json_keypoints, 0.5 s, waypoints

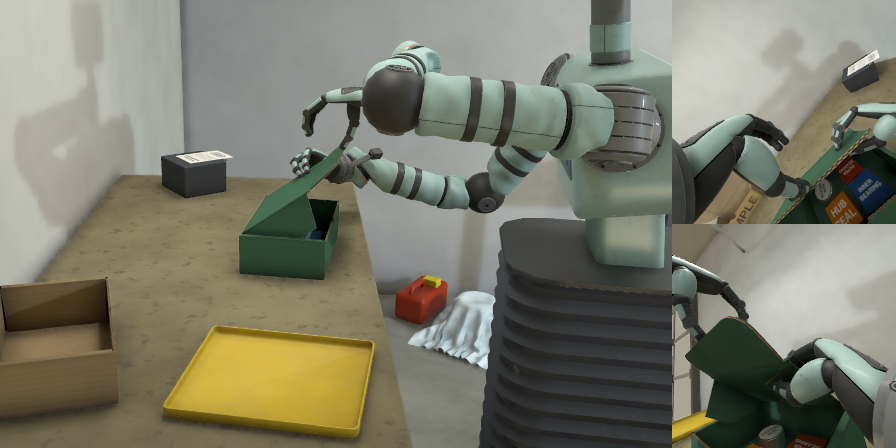R 556 -70 135, -1 98 -21, 82 13 56, 3, tips 11 36 102, 20 49 105, 5 55 105. L 518 -14 228, 33 0 -94, -94 -1 -33, 52, tips 13 -5 104, 17 -70 105, 3 -70 105. Base. Camera 307 1300 537, 13 -93 -34, -99 -15 4
{"right": {"points": [557.7, -187.8, 160.2, 546.5, -72.0, 128.4, 565.6, -68.9, 141.6], "thumb": [10.9, 35.8, 102.0], "index": [20.2, 49.1, 105.2], "middle": [4.9, 54.6, 105.5]}, "left": {"points": [477.9, -14.3, 341.3, 484.2, -14.5, 216.2, 552.0, -13.8, 240.2], "thumb": [12.5, -5.1, 104.1], "index": [17.5, -69.6, 104.9], "middle": [3.3, -69.7, 104.9]}, "base": [0.0, 0.0, 0.000]}

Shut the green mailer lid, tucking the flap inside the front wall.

{"right": {"points": [558.6, -187.8, 161.5, 548.5, -71.9, 130.7, 564.8, -69.2, 141.9], "thumb": [21.3, 64.6, 83.5], "index": [16.2, 30.1, 95.2], "middle": [4.3, 40.3, 98.9]}, "left": {"points": [451.3, -14.1, 297.7, 464.8, -13.9, 174.1, 525.2, -13.4, 197.7], "thumb": [13.0, -12.5, 104.0], "index": [17.7, -70.0, 104.9], "middle": [2.9, -70.2, 104.9]}, "base": [0.1, 0.1, 0.000]}
